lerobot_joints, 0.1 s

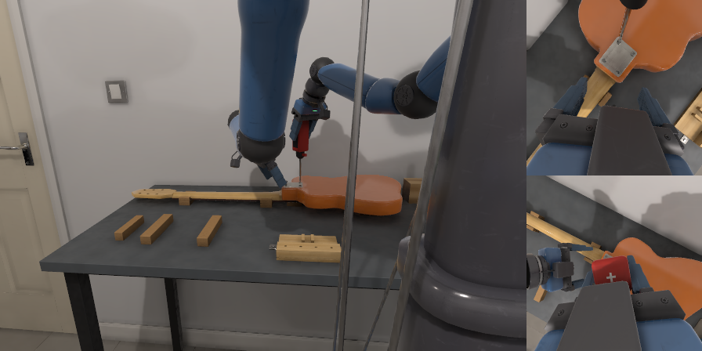R joints -34 42 66 1 -80 -2, 645 175 240, 38 28 -88, 59 -81 0, 46. L joints 17 21 76 29 -91 -77, 594 259 102, 24 -44 -87, -88 -47 0, 94. Torso joints 800. Base. Camera -389 195 391, 96 10 -27, 10 -100 -2
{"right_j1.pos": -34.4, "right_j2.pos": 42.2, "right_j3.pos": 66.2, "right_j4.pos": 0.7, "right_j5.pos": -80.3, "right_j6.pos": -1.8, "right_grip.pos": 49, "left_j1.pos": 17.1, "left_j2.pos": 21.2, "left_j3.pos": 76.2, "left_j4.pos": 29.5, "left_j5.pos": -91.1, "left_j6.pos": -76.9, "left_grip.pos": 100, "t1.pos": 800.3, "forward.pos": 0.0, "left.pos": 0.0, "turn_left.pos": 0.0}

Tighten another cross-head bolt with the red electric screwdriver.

{"right_j1.pos": -34.3, "right_j2.pos": 42.0, "right_j3.pos": 64.4, "right_j4.pos": 0.9, "right_j5.pos": -78.4, "right_j6.pos": -1.9, "right_grip.pos": 39, "left_j1.pos": 17.1, "left_j2.pos": 21.6, "left_j3.pos": 75.4, "left_j4.pos": 29.5, "left_j5.pos": -90.9, "left_j6.pos": -77.0, "left_grip.pos": 100, "t1.pos": 799.7, "forward.pos": 0.1, "left.pos": 0.0, "turn_left.pos": 0.0}
